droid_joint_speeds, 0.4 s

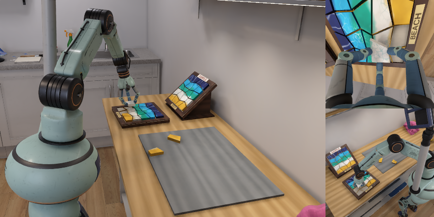R joints -61 47 84 -20 42 -73, 317 519 78, 19 2 -98, -84 53 -15, 38, tips 0 -28 146, 24 13 146, -23 13 146. Torso joints 312. Base. Camera 49 -1074 654, 26 90 -36, 96 -27 1

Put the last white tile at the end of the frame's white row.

[-0.08, 0.19, -0.31, 0.00, 0.14, -0.25, 0.84, 0.000, 0.000, 0.000, 0.000, 0.000, 0.000, 0.000, 0.000, 0.000, 0.000, 0.000, 0.000, 0.000]
